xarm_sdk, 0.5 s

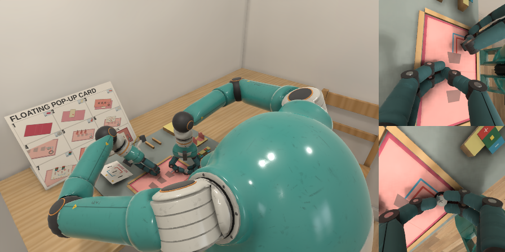R 346 -55 861, 0 -3 -100, -70 -71 2, 10, tips 0 -17 129, 12 10 130, -12 11 130. L 426 33 877, -36 -50 -79, -91 0 42, 0, tips 0 7 145, 12 -3 146, -12 -1 145. Base. Camera -159 411 1528, 60 -58 -55, -71 -70 -3
right.set_servo_cartesian([345.8, -55.0, 861.1, 179.0, -1.0, -44.5])
right.set_gripper_position(69)
right.move_thumb(0.0, -16.6, 129.4)
right.move_index(11.5, 10.5, 130.0)
right.move_middle(-11.5, 10.9, 130.0)
left.set_servo_cartesian([426.1, 32.5, 877.2, 151.8, -27.0, -76.4])
left.set_gripper_position(0)
left.move_thumb(0.0, 7.0, 144.6)
left.move_index(11.5, -2.6, 145.8)
left.move_middle(-11.5, -1.4, 145.0)
base.move(0.0, 0.0, 0.0)

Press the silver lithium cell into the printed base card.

right.set_servo_cartesian([346.0, -55.0, 861.2, 179.0, -1.0, -44.5])
right.set_gripper_position(177)
right.move_thumb(0.0, -22.3, 129.0)
right.move_index(11.5, 22.0, 130.2)
right.move_middle(-11.5, 20.8, 131.1)
left.set_servo_cartesian([424.8, 32.7, 874.5, 151.7, -26.9, -76.4])
left.set_gripper_position(1)
left.move_thumb(0.0, 5.6, 143.7)
left.move_index(11.5, -1.4, 145.9)
left.move_middle(-11.5, -1.9, 145.6)
base.move(-0.3, 0.0, 0.0)
